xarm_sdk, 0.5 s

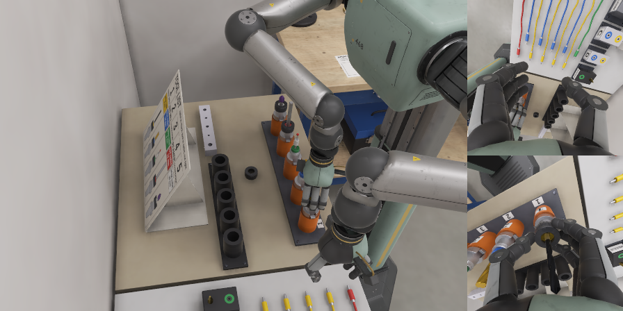R 303 124 1002, 2 7 -100, 52 85 7, 35, tips 0 -24 144, 23 19 145, 0 29 147, -23 16 144. L 417 385 1136, 0 0 -100, 100 0 -1, 56, tips 0 38 145, 23 -36 146, 0 -36 147, -23 -36 146. Base. Camera 760 699 1951, -24 -62 -74, -94 35 1
right.set_servo_cartesian([302.7, 123.5, 1001.6, 176.1, -1.0, 148.5])
right.set_gripper_position(238)
right.move_thumb(0.0, -23.7, 144.1)
right.move_index(23.0, 18.6, 145.2)
right.move_middle(0.0, 29.3, 147.4)
right.move_ring(-23.0, 15.7, 144.3)
left.set_servo_cartesian([416.5, 384.7, 1135.7, -179.7, 0.2, 90.3])
left.set_gripper_position(376)
left.move_thumb(0.0, 37.7, 145.2)
left.move_index(23.0, -35.6, 146.1)
left.move_middle(0.0, -35.9, 146.6)
left.move_ring(-23.0, -36.2, 146.3)
base.move(0.0, 0.0, 0.0)

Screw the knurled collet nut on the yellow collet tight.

right.set_servo_cartesian([302.3, 124.3, 1002.0, 176.2, -1.0, 140.5])
right.set_gripper_position(281)
right.move_thumb(0.0, -27.5, 144.2)
right.move_index(23.0, 23.5, 145.2)
right.move_middle(0.0, 33.9, 147.5)
right.move_ring(-23.0, 20.8, 144.5)
left.set_servo_cartesian([416.6, 384.8, 1135.5, -179.7, 0.2, 90.2])
left.move_thumb(0.0, 37.5, 145.3)
left.move_index(23.0, -36.1, 146.1)
left.move_middle(0.0, -36.3, 146.7)
left.move_ring(-23.0, -36.7, 146.5)
base.move(0.0, 0.1, 0.0)
